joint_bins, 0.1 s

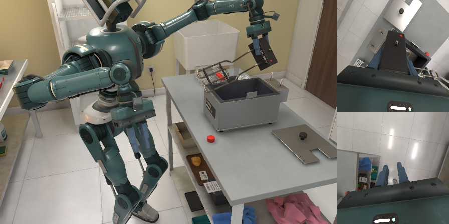R joints 115 71 -98 96 -96 93 45, 492 -442 289, 29 -16 -94, -39 -92 4, 24. L joints 122 47 -111 68 -73 82 -2, 593 347 343, 32 -8 -95, -36 -93 -4, 52. Torso joints 435. Base. Camera 920 -959 779, -47 73 -50, 85 52 -3

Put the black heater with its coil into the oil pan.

128 128 128 128 128 128 128 57 124 137 134 130 130 114 113 97 128 128 128 128
